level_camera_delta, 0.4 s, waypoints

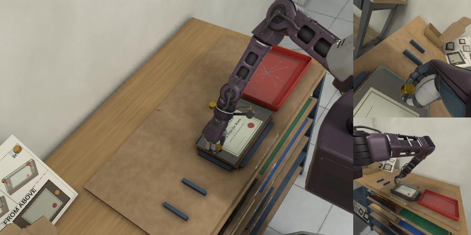R -15 1017 685, 0 100 0, -69 0 -73, 20, tips 12 22 105, 20 55 105, 5 55 105, -8 36 47, -18 35 43. Base. Camera 1089, -12 77 63, 99 15 0

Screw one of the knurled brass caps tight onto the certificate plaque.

R501500500501437500510t500494500i500506500m500507500r500500502l500500501 B500500500
